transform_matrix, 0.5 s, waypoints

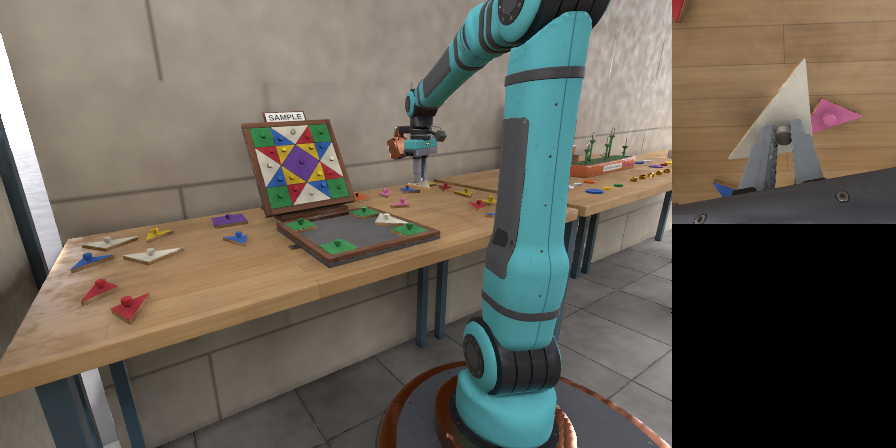R 509 -297 86, 0 0 -100, -2 100 0, 15. Camera -183 603 286, 75 -60 -29, -63 -77 -4
matrix: -1.000 -0.020 0.002 0.509 -0.020 1.000 -0.004 -0.297 -0.002 -0.004 -1.000 0.086; gripper: 0.015

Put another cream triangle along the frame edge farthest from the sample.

matrix: -0.905 0.425 0.002 0.421 0.425 0.905 0.003 -0.105 -0.001 0.003 -1.000 0.088; gripper: 0.012
